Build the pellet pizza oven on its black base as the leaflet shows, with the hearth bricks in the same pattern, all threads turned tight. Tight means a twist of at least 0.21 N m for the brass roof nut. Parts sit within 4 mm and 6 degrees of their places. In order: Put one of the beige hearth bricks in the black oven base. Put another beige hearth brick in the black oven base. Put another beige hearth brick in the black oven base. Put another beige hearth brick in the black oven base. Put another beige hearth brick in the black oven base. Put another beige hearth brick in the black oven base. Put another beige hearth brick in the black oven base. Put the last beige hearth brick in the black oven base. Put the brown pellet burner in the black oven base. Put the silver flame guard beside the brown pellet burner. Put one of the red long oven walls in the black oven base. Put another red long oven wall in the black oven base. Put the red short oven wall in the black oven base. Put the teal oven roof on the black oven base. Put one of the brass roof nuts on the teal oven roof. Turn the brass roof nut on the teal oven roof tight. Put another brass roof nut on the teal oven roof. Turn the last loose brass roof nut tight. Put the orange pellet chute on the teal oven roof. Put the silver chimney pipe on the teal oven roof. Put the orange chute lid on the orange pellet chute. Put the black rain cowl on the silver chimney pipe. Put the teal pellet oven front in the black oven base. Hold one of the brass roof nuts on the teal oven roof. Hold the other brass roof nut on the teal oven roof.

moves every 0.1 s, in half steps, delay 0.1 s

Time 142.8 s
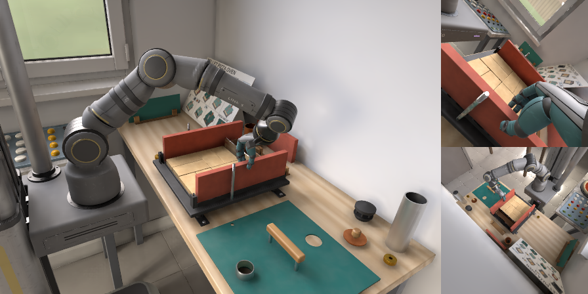C529 R522615440498600502449498586026t513520605i518558606m504559605e466547432

R537466578509542504500t500499500i500501500m500501500e495500517
R549480605512556503500
R557490624514564504500
R558494631516568503500
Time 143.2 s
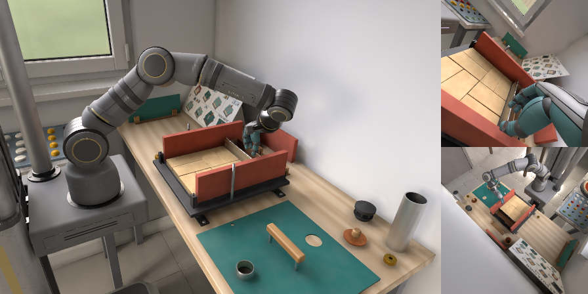C529 R529609455498600507474493596027t513519605i518559606m504559605e464547434

R559498633517570501500
R559498633518572499500
R559498633516572498500
R559498633517572497500
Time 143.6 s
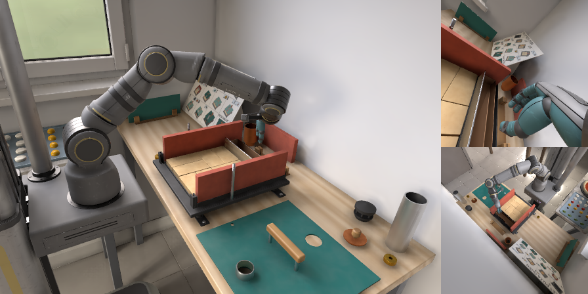C529 R538609476501599516512484598027t513519605i518559606m504560605e462547440

R558500635516570494500e478508554
R558500635514570493500
R558502635513570490500
R558504635513572490500
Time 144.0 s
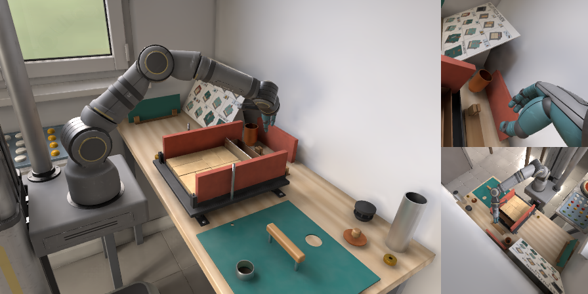C529 R546609495509597521542477588027t513519605i518559606m504560605e460548446

R557510633512572488500
R555522627512570488500
R547534611510562487500
R534548585508552486500
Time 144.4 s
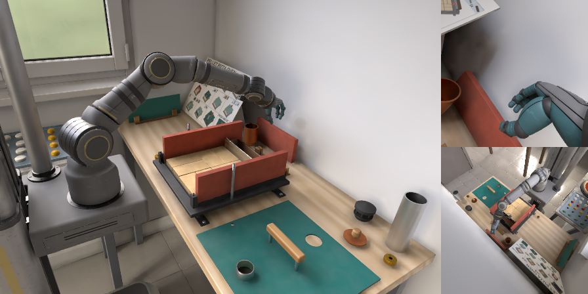C529 R556612515521596520571471564027t513519605i518559606m504560605e458555457

R519546556508538488500
R509532530
R503516512502512495500
hold
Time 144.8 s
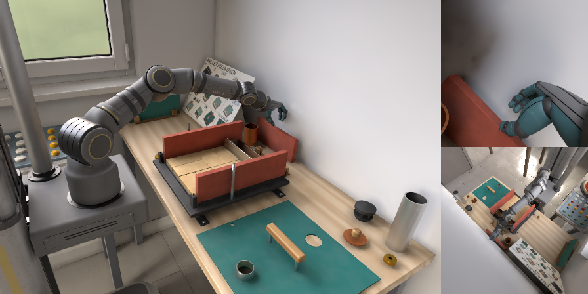C529 R559618524530593518581464547027t513519605i518559606m504560605e456568468

hold
R501500498500500500500
R501498498
hold
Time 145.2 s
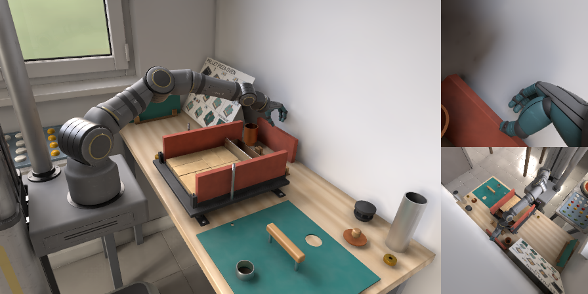C529 R559618524531593518581464547027t513519605i518559606m504560605e455568468

R501504498t500499500i500501500m500501500
R501518498
R501530498
R502538496
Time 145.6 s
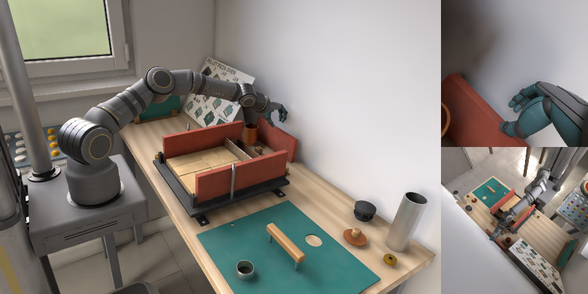C529 R559621524531593518581464547029t513519605i518560606m504560605e456569468

R502538496
R500536496
R499526497498498505500
R497514497494498513500
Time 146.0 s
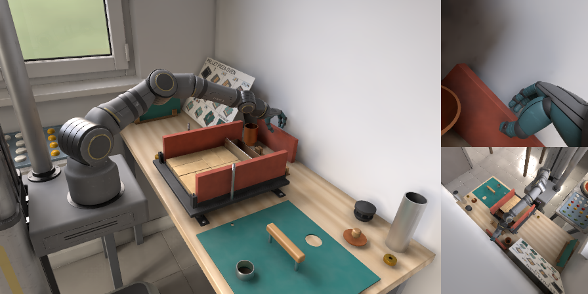C529 R559626524530594518581465547029t513519605i518560606m504560606e457570468

R497502497488498521500t500506500i500493500m500494500
R495496496485500528500
R495496496483500528500t500506500i500492500m500494500
R495498496t500505500i499499500m500494500
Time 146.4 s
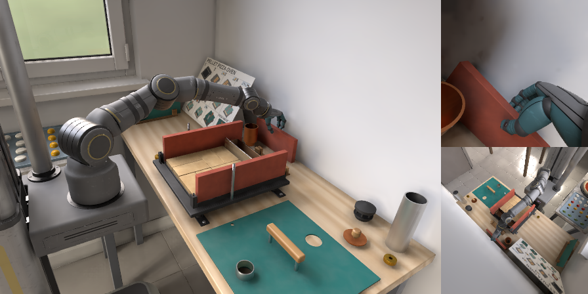C529 R558627524518598512584478550018t513524605i518554606m504555606e460576467

R497500497493502510500t500505500i499500500m500494500
Rt500501499i500499499m500499499
Rt501507498i500492498m500498498
Rt501512496i500489497m500496498
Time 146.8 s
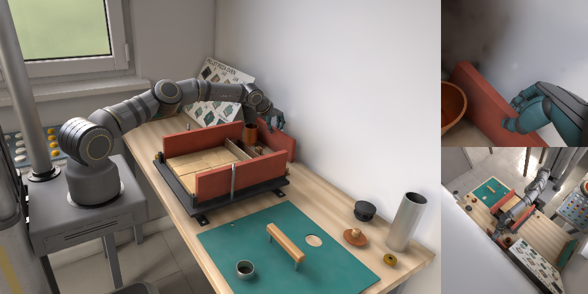C529 R558627523514599509585484550014t513525605i518552606m504553605e461578467

Rt501516495i499488497m500495498
hold
hold
Rt502516495i500489496
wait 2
R501480498
R501458498
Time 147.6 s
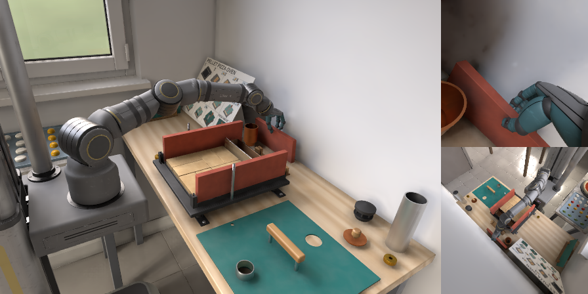C529 R558627523514599509585484550013t513526605i518551606m503552605e461578467

R499424497
R498398495
R495374491
R494362484
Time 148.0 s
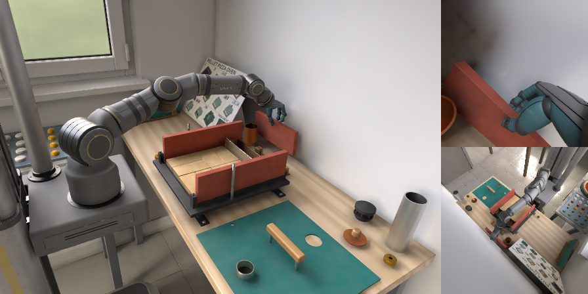C529 R558614523514599508585484550013t513526605i519551606m503552605e462573465

R487356475498500504500
R481358463496500505500
R472368444495500506500e482442481
R463384426
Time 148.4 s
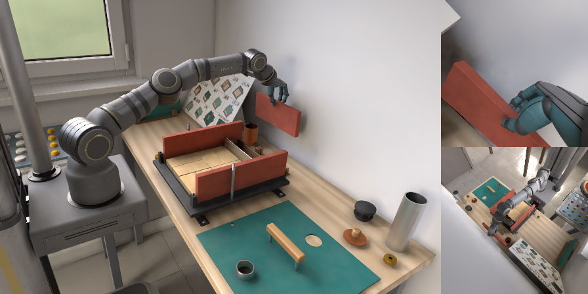C529 R555592518512599507586486550013t513526605i519551606m503552605e462566461

R450414406498500505500
R441444391497500507500
R437474382496500509500
R437496382
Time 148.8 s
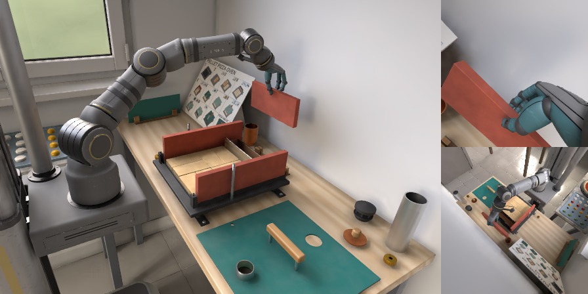C529 R549582505510599506586489550013t513526605i519551606m503552605e452554461

R445510397497500507500
R454518416
R471516448496500505500
R484508471
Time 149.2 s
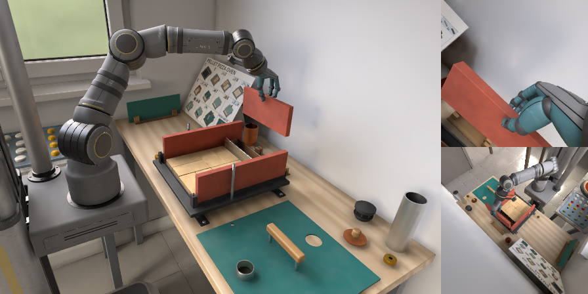C529 R540583488506600504586492550013t513526605i519551606m503552605e439540455

hold
hold
hold
hold
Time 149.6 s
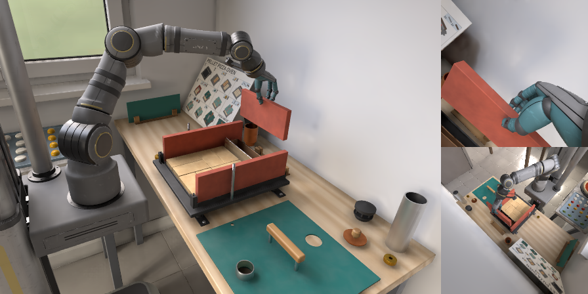C529 R539584487506600503586494550013t513526605i519551606m503552605e438540454

R501510498
R501524498500502500500
R501534498t503516495i498489496e499508513
R503536499500504500500e498510514
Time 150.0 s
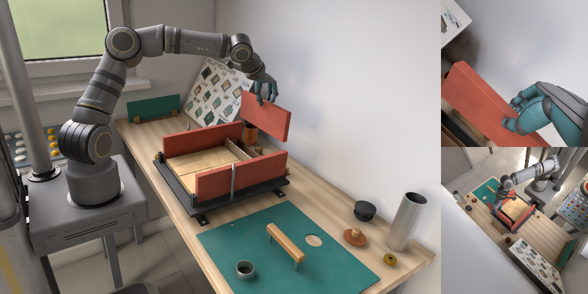C529 R539587487505600503587494550013t513526605i518551606m503552605e438540455

R503530499
R501524498
R500518500
R498514499
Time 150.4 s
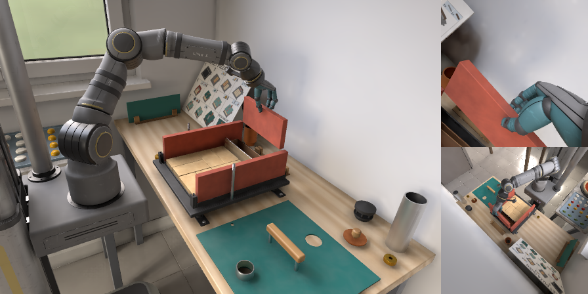C529 R539592487506600503587494548013t513525605i517551606m503551605e438541456

R500508500
R501502498
hold
hold
